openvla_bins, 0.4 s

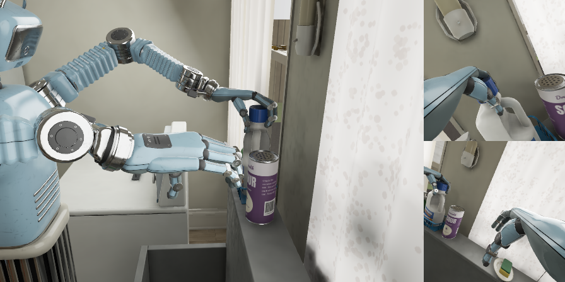R -21 73 587, 15 76 63, 94 -30 14, 86, tips 17 38 127, 25 141 127, 6 141 128, -11 141 122, -28 144 106. L 133 -47 984, 28 95 11, -95 26 16, 47, tips 16 -58 128, 25 -117 127, 6 -125 127, -11 -125 122, -28 -119 106. Camera 518, 1 -94 -35

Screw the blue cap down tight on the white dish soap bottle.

128 128 128 128 128 128 204 128 128 128 128 128 128 128 128 128 128 128 128 128 128 128 128 128 129 128 128 128 134 128 145 129 129 115 129 128 117 129 128 121 128 128 123 128
